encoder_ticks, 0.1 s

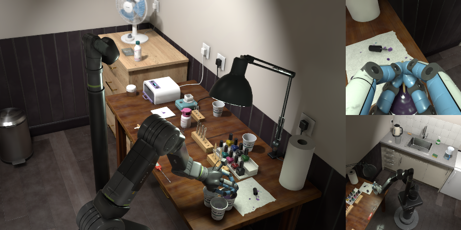R joints -54 35 20 116 66 -54 97, 358 491 104, 82 33 -47, -5 -78 -63, 0, tips 0 -7 146, 6 -1 146, 0 7 146, -7 0 147. Camera 457 -700 1171, -26 81 -53, 94 33 4
1429,2445,2275,3367,2802,1431,3157,0,0,-7,146,6,-1,146,0,7,146,-7,0,147

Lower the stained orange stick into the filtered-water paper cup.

1430,2445,2275,3367,2803,1431,3157,0,0,2,139,-9,0,135,0,-8,135,9,0,136
